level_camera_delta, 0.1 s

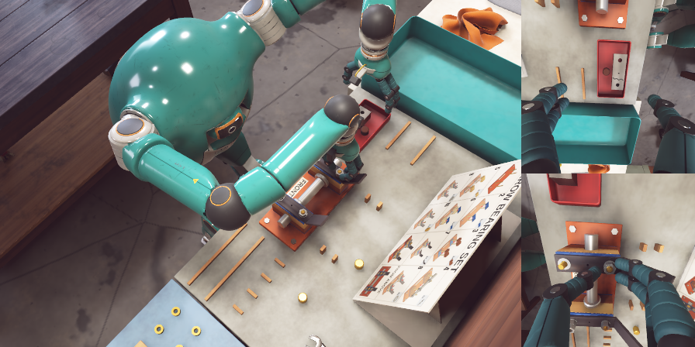R 73 1102 632, 0 100 1, 81 1 -58, 19, tips 0 -18 146, 12 18 147, -12 17 146. L 158 1034 806, 0 100 1, -74 -1 67, 115, tips 0 66 145, 12 -65 147, -12 -65 147. Base. Camera 1209, -9 86 49, 99 11 0

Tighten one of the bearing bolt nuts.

R500503500500444500499t500500500i500500500m500500500 L500500500500500500501t500500500i500500500m500500500 B500500500
